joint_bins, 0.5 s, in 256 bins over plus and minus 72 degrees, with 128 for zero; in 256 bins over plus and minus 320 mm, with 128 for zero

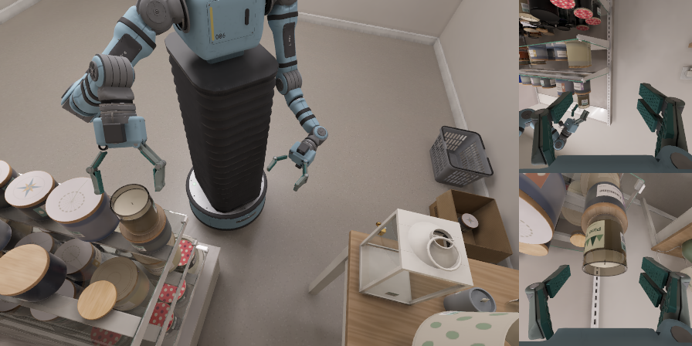R joints 31 57 121 41 -104 41, 452 -440 1140, 63 -28 -73, 41 91 0, 108. L joints 19 -1 55 91 -68 -106, 464 -13 892, 35 -93 -7, 94 35 0, 102. Torso joints 403. Camera 828 -395 1636, -46 35 -82, 53 85 7

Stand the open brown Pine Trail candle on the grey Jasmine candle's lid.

134 156 154 163 123 160 230 128 128 127 128 128 128 217 128
